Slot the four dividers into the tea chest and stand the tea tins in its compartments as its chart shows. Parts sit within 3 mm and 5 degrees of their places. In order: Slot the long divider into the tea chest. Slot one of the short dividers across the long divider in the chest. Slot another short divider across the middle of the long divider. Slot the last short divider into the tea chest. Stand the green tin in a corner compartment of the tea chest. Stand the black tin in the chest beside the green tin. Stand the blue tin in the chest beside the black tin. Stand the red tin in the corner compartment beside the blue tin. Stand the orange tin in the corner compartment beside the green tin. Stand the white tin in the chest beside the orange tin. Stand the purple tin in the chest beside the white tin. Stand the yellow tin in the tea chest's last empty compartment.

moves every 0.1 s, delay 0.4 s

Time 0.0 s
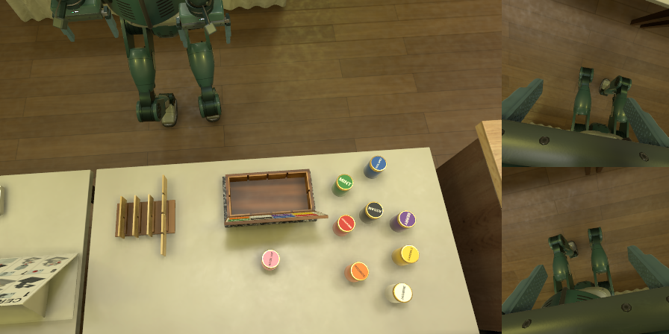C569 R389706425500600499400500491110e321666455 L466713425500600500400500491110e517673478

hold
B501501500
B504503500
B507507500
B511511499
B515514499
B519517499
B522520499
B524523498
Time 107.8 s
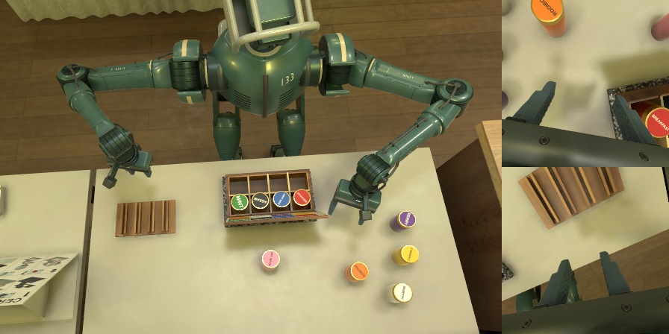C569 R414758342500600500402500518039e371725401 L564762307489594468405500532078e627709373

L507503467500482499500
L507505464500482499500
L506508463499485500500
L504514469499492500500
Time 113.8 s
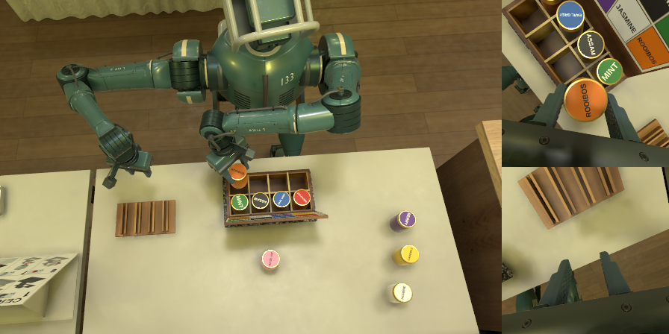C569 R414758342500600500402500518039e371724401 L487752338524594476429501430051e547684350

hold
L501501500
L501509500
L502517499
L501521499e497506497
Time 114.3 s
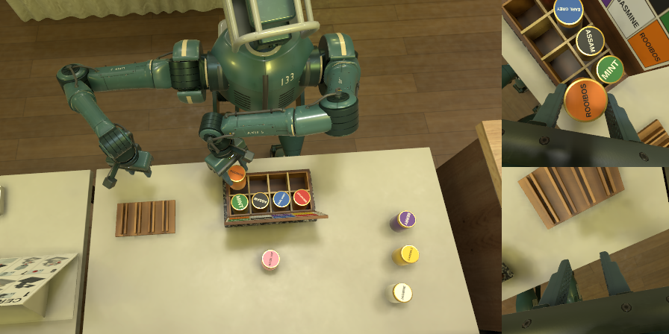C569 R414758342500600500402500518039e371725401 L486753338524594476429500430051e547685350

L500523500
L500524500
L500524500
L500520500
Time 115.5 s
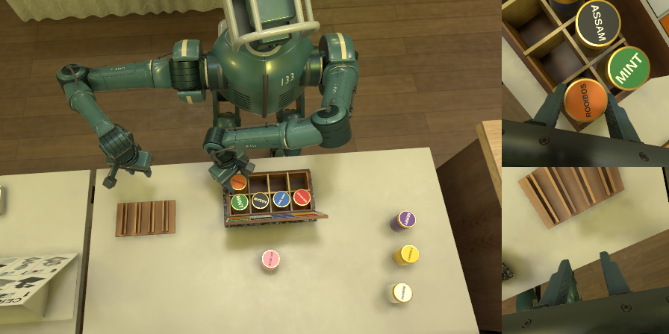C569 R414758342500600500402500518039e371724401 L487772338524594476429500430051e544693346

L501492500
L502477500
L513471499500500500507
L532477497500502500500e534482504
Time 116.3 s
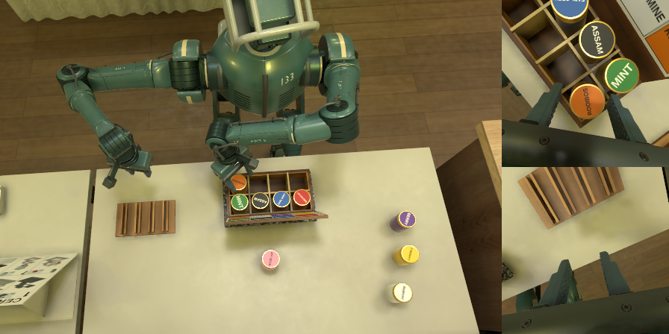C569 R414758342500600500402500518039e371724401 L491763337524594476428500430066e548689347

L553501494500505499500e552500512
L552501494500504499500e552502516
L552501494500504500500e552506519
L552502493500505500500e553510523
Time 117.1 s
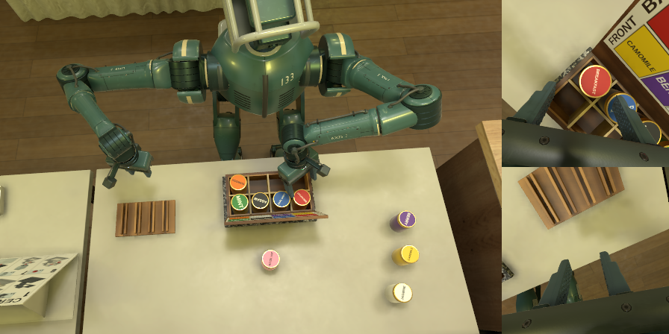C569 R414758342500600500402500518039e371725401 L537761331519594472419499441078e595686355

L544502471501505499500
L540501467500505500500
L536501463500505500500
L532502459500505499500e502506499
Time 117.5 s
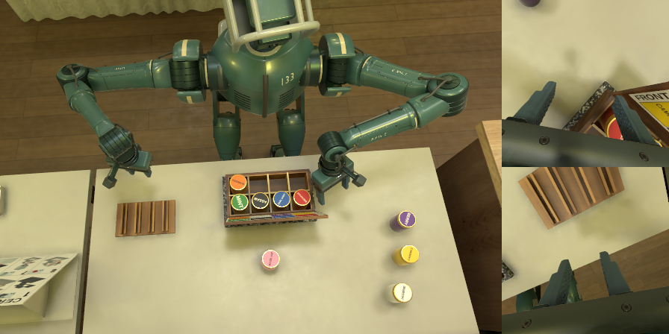C569 R414758342500600500402500518039e371724401 L559762324518594471415500447078e615693367

L529501456499504499500e497504493
L526501454499504500500e493504488
L523501453500505500500e489503483
L522501452500506500500e487505480
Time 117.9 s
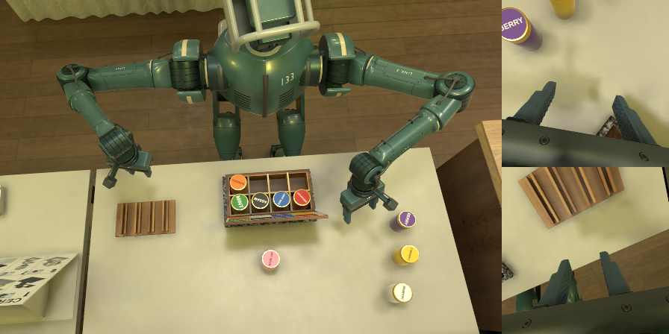C569 R414758342500600500402500518039e371725401 L576762308515594471411500454078e624700373

L521501452499505500500e485506479
L521502452499505500500
L520503452499505500500
L520507453499505500500
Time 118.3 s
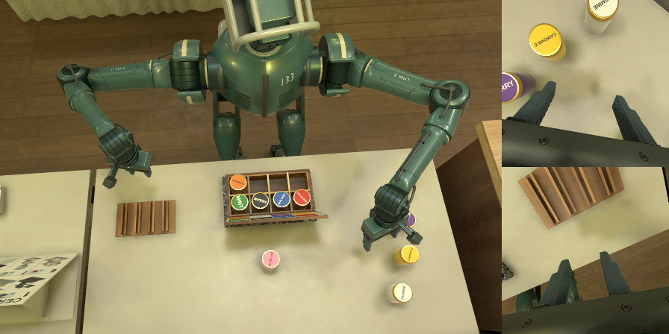C569 R414758342500600500402500518039e371725401 L587763288514594470408500460078e621702368

L517511459
L512514470499502499500
L506512482
L500506492
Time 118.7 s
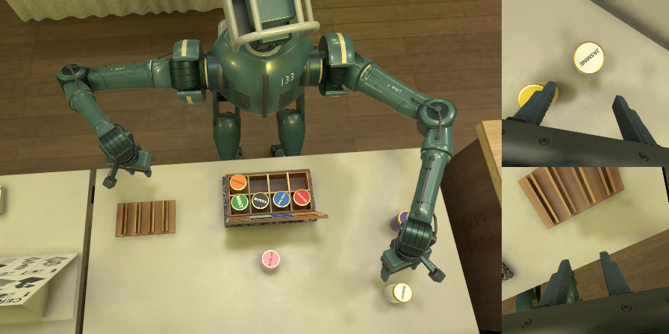C569 R414758342500600500402500518039e371724401 L597765267511594469406500467078e613706358

hold
hold
hold
L499509500500500501497
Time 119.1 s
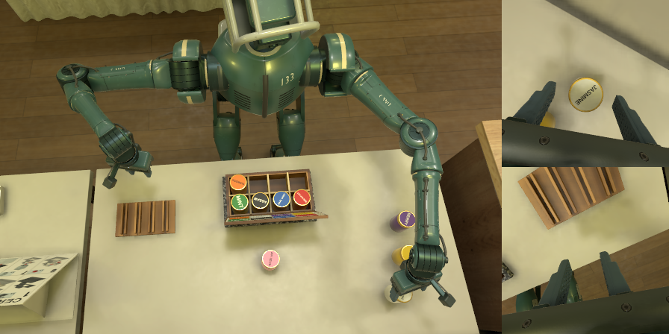C569 R414758342500600500402500518039e371725401 L602770255511594468405500469078e603714348

L499518500500500501490
L500521500e500507499
L500517500e499503499
L499510500e499503499
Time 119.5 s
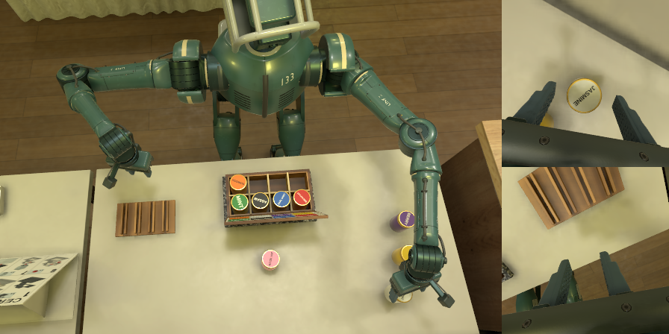C569 R414758342500600500402500518039e371725401 L602770255511594467405500469078e603714348

hold
hold
L500500500500500500477
L500500500
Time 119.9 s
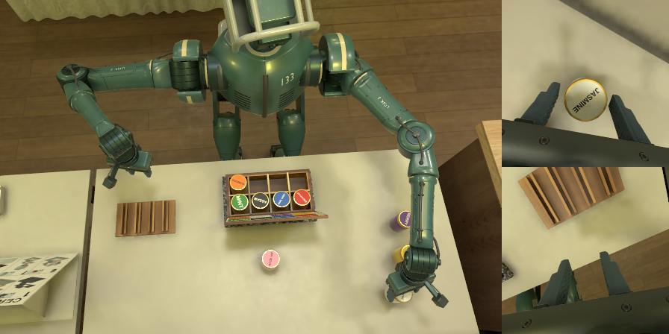C569 R414758342500600500402500518039e371725401 L602779255510594467405500469068e603717348

hold
hold
hold
hold
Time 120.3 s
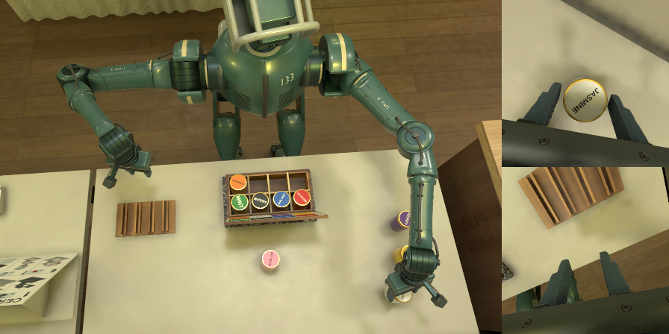C569 R414758342500600500402500518039e371725401 L602779255510594467405499469060e603717347

L500500500500500500492
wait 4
L500484501
L498468504500502500500
L494458512500505500500
L490457521500508500500
L486462531500510500500e525475527
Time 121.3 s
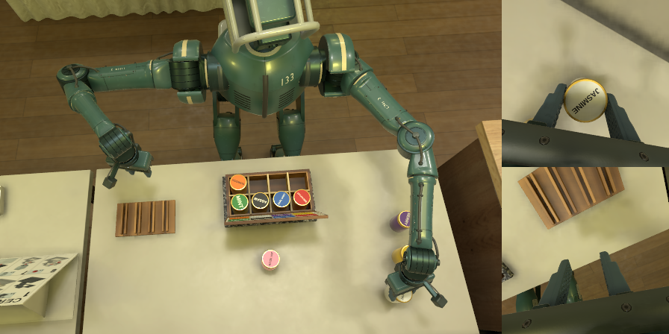C569 R414758342500600500402500518039e371725401 L602779255510594467405499469051e603717347

L482471539501511500500e527479532
L480481544501512500500e527486533
L479488547501512501500
L477493548501511501500
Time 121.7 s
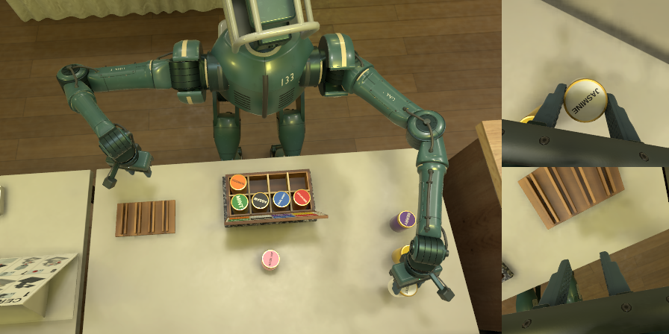C569 R414758342500600500402500518039e371725401 L599763260508594466403500476051e609709353

L475495548501511500500
L472496546500512500500
L469496544500512501500e511499520
L465496541501512501500
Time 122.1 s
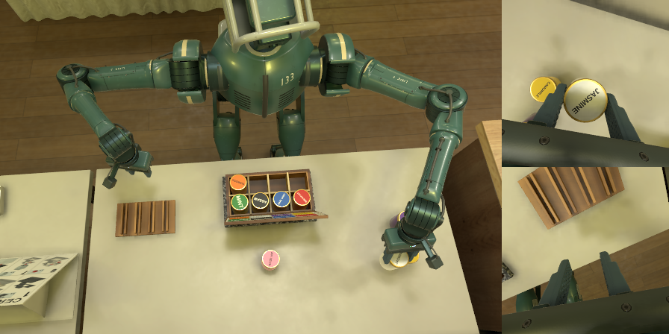C569 R414758342500600500402500518039e371725401 L591753279502594466400500494051e621703367

L461497538501512500500
L457497534501511500500
L454496530501512501500
L452496526501512501500e488486488
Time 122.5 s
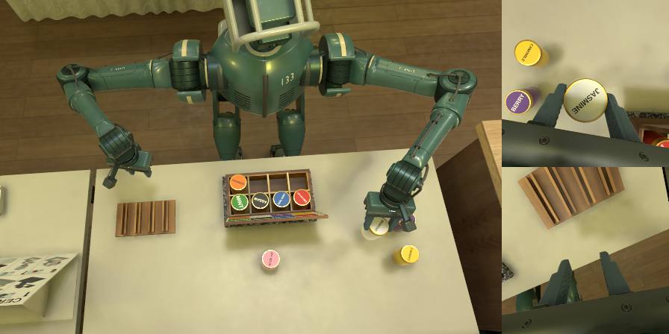C569 R414758342500600500402500518039e371724401 L580750300496594465401500511051e628703378

L450497523500512500500e483482484
L448497520500512500500e478482479
L448496518501511501500e474483476
L448496517501511501500e471483476
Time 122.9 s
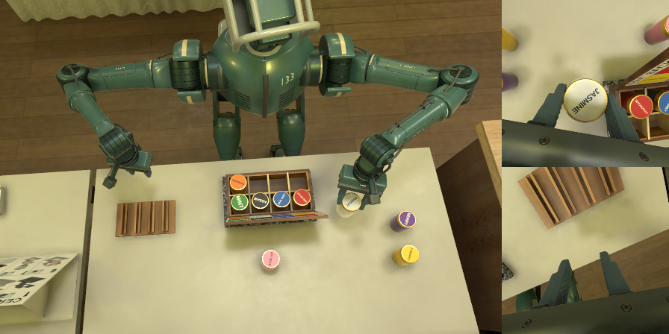C569 R414758342500600500402500518039e371724401 L562749316490594467404500529051e628701378

L448497517500512500500e468484476
L448498516500512500500e465485477
L448499516500512501500
L449503516500510501500
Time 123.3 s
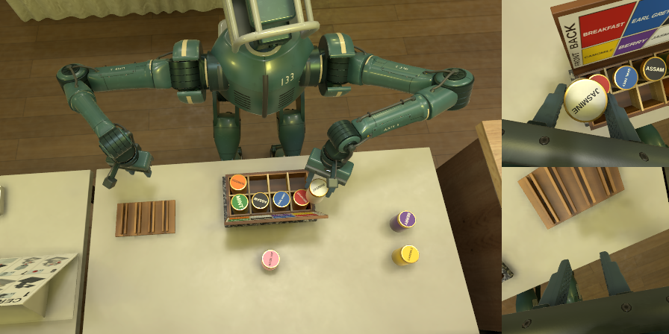C569 R414758342500600500402500518039e371724401 L539747325484594470411500545051e618693370

L453508515500508501500
L467514511500505500500
L484517505500502500500e483500492
L495513501
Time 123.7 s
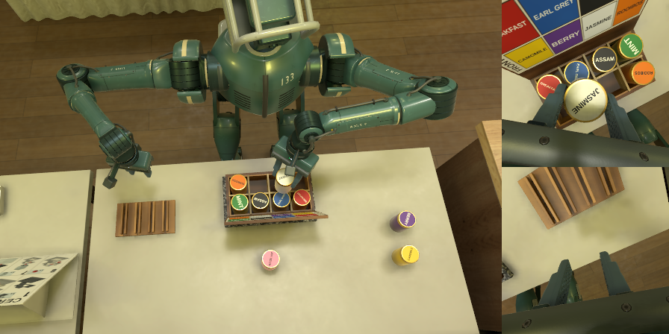C569 R414758342500600500402500518039e371725401 L517746333479594474421500561051e602686359

L499507500
hold
hold
hold
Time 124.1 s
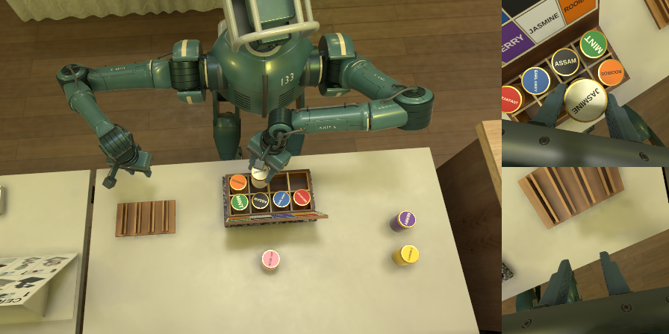C569 R414758342500600500402500518039e371725401 L502752339477594476426499567051e588685353

L500508500
L500517501
L500522501
L500523500
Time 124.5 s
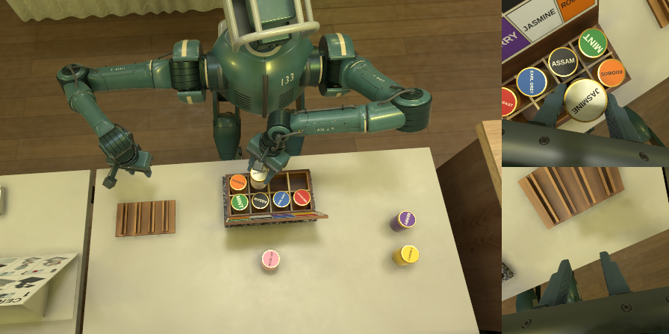C569 R414758342500600500402500518039e371725401 L501754339477594476426499567051e588685352

L500524500
L500523500e494506494
L500520500
L501516500
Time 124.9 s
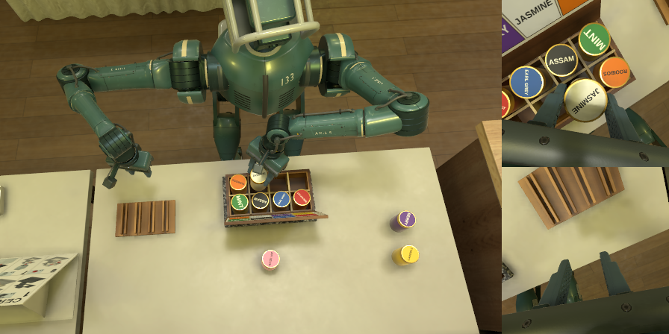C569 R414758342500600500402500518039e371725401 L501760339477594476426499567051e586688350

L501509500
hold
hold
L500501500500500500510
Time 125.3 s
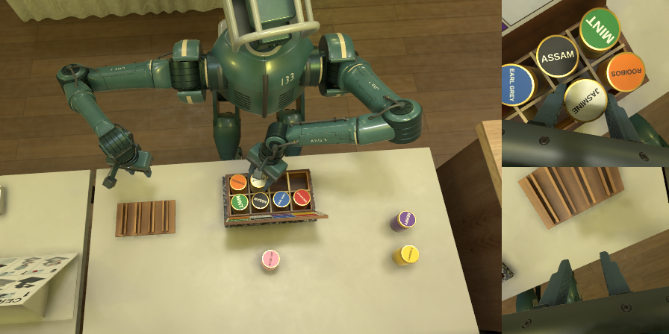C569 R414758342500600500402500518039e371724401 L501770339477594476426499567051e584691347

hold
hold
hold
L500491500
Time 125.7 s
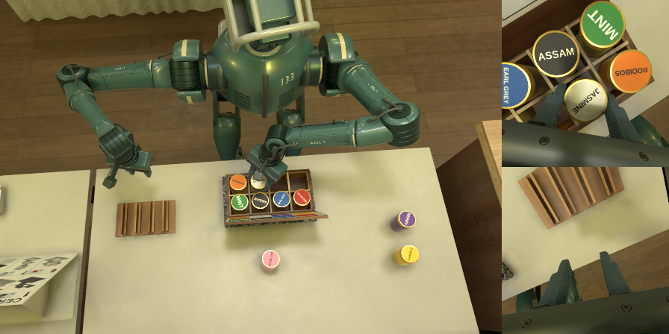C569 R414758342500600500402500518039e371724401 L502772339477594476426499567051e584692347

L501477500
L511471497500500500507
L529474493
L543482489500500500511e546501524
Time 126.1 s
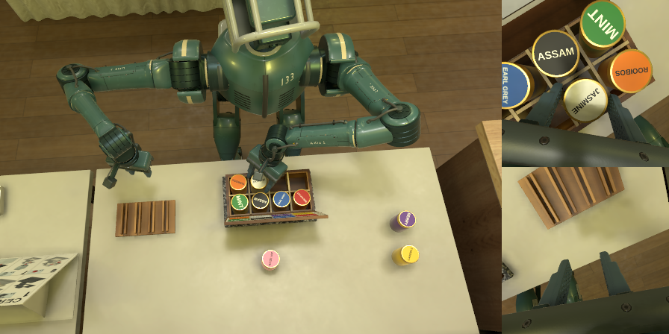C569 R414758342500600500402500518039e371725401 L502772339477594476426499567062e584692347

L549490488e548507526
L550495488500500500503e546514527
L550499488e543516529
L550500487
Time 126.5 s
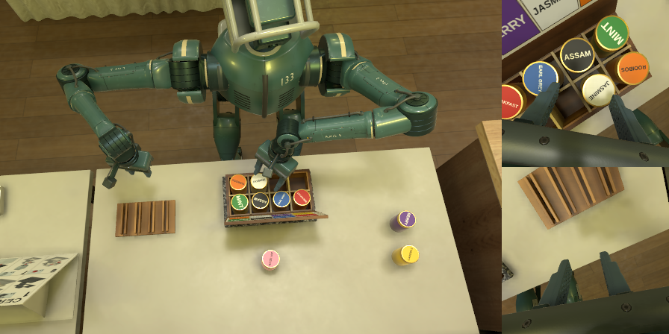C569 R414758342500600500402500518039e371725401 L510761336477594475426499567073e593689352

L550500487
L551500487
L550500487
L550500488e521516531
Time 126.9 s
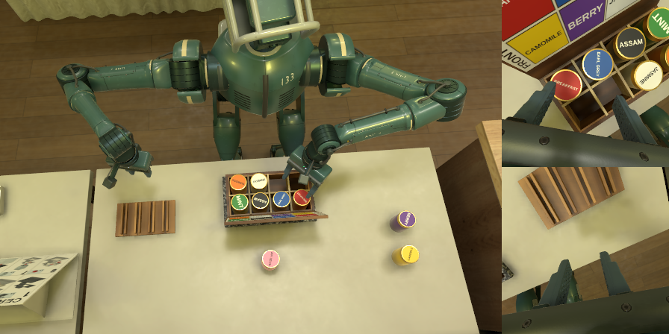C569 R414758342500600500402500518039e371725401 L532759331476594475426499567078e614694364

L550501488
L550500487
L551500487
L550500487
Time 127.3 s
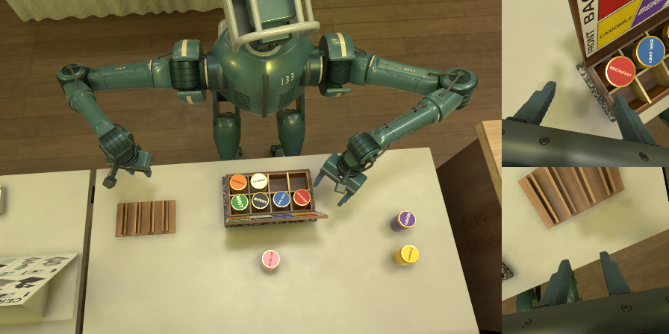C569 R414758342500600500402500518039e371724401 L554759324476594475426499567078e629704378

L550501487
L550502488
L550504488e503504510
L548508487
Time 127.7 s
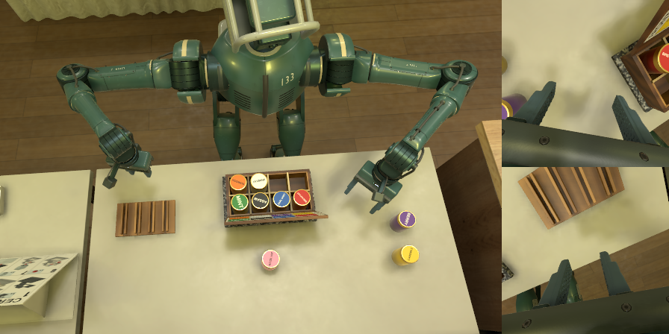C569 R414758342500600500402500518039e371725401 L577759318476594475426499567078e636712390

L546514488
L538520491
L524523494
L511519497
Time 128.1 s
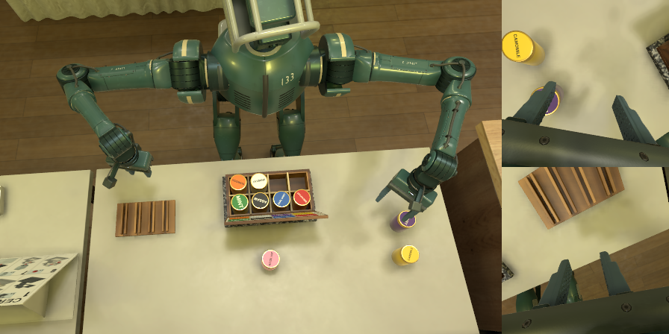C569 R414758342500600500402500518039e371725401 L599760312476594475426499567078e638716396

L504509499
hold
hold
hold
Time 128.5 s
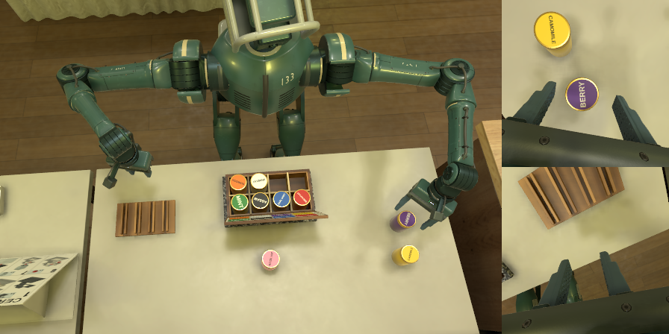C569 R414758342500600500402500518039e371725401 L613769308476594475426499567078e638718396

L498508500500500499497
L497517500499500499490
L497520500
L499517500
L500509500
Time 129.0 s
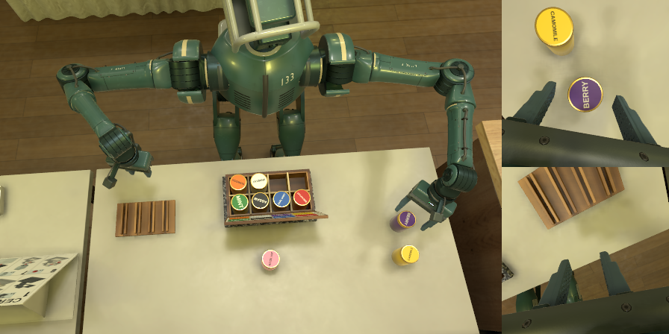C569 R414758342500600500402500518039e371725401 L613770308477594475426499567078e638719396

L500503500
hold
L500500500500500500477
hold
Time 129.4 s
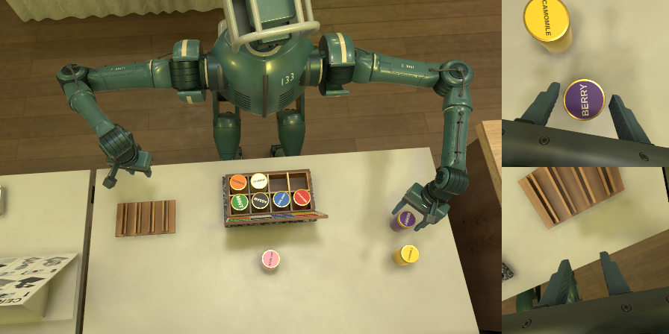C569 R414758342500600500402500518039e371724401 L612778308477594474426501567068e639720396

hold
hold
hold
hold
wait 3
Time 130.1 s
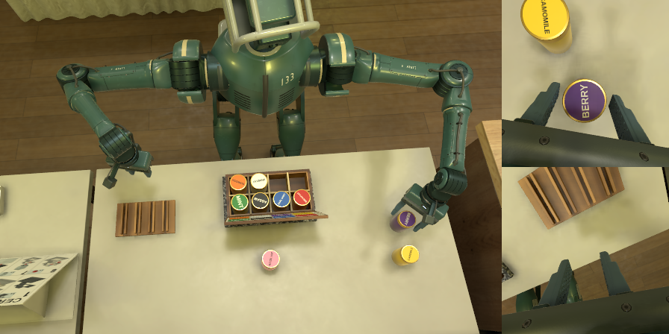C569 R414758342500600500402500518039e371724401 L612778308477594474426501567067e639720396

L500500500500500500492
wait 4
L496487503
L490475507
L477473515
L466477523
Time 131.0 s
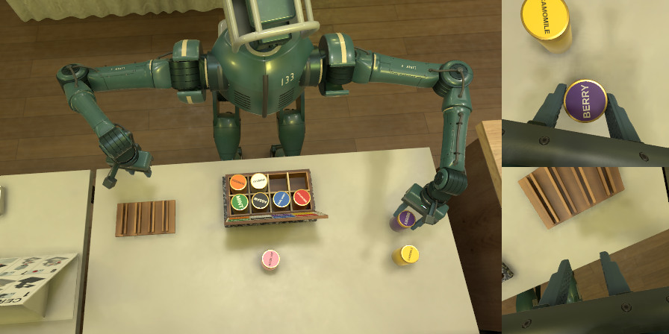C569 R414758342500600500402500518039e371724401 L612778308477594474426500567051e639720396

L461481528
L459485529
L458488528
L457489528e499495502
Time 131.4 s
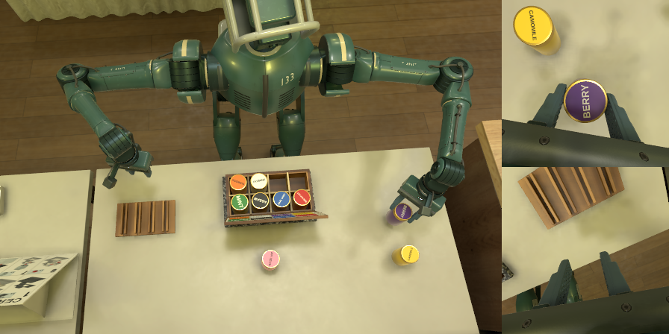C569 R414758342500600500402500518039e371724401 L605769313478594474426501567051e639720399

L456489527e499490498
L455488524e498488491
L454488521
L453488518
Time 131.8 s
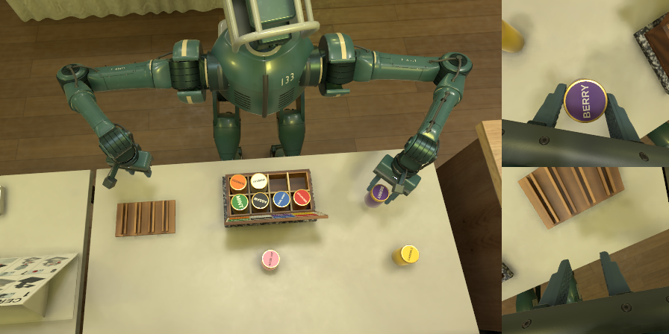C569 R414758342500600500402500518039e371724401 L587763326478594474425501567051e640721403

L451487514
L450486510
L450486506
L449487501e469463460
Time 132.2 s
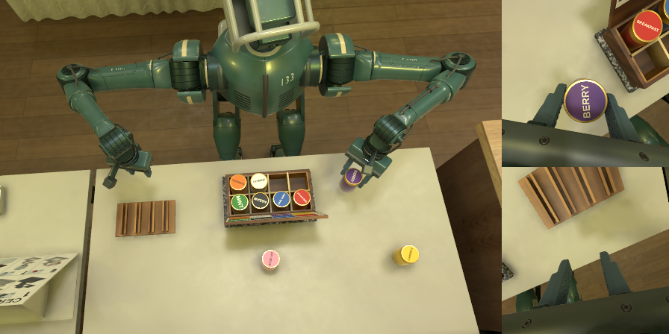C569 R414758342500600500402500518039e371725401 L568757337478594474425501567051e639715399

L449487497e463463461
L449488495e459468463
L449493495e456474465
L451498495e456479470
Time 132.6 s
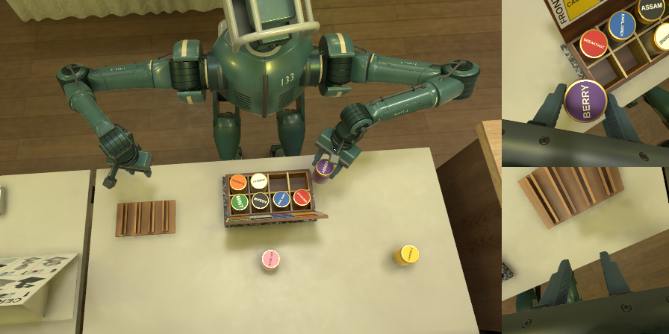C569 R414758342500600500402500518039e371725401 L546752342478594474426501567051e631702384

L467507496
L484515498
L496513499
L499507499
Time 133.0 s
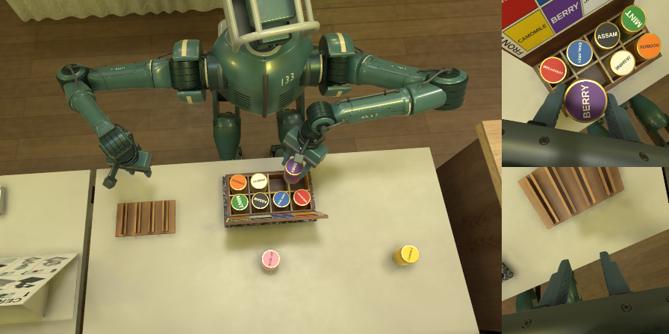C569 R414758342500600500402500518039e371724401 L524748340478594475426501567051e612687367

hold
L500501500
L501500500
hold
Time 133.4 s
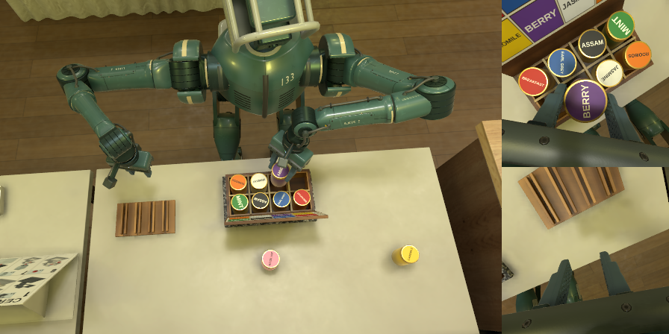C569 R414758342500600500402500518039e371725401 L517753340477594475426500567051e603685360

hold
hold
L500508500
L500517501
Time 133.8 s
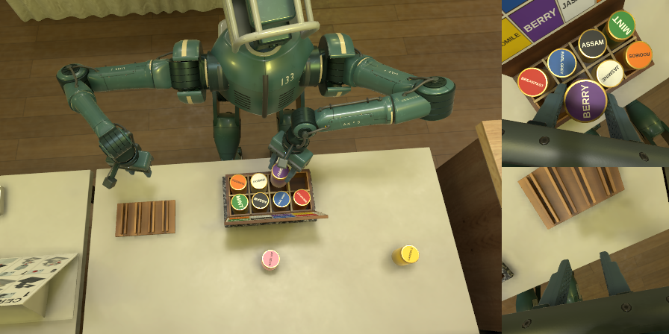C569 R414758342500600500402500518039e371725401 L517753340477594475426500567051e603686360

L500523501
L501524500
L501524500
L500523500e496507492
L500520500e495506493
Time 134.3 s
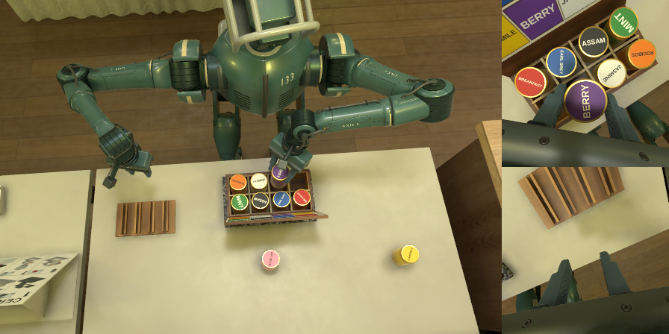C569 R414758342500600500402500518039e371725401 L517757340477594475426500567051e602687359

L500516500e497507494
L500509500e499504497
hold
L500500500499500500500
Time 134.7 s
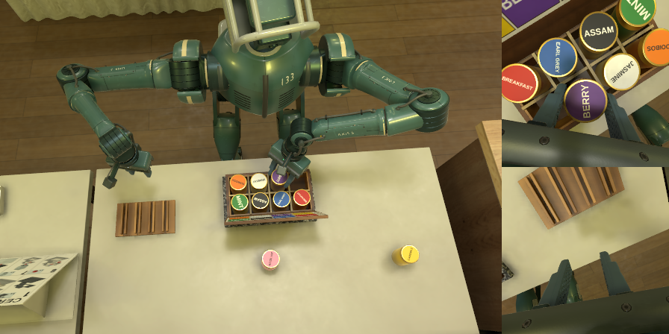C569 R414758342500600500402500518039e371724401 L517768340477594475426500567051e601691355

hold
hold
L500500500500500500510
hold
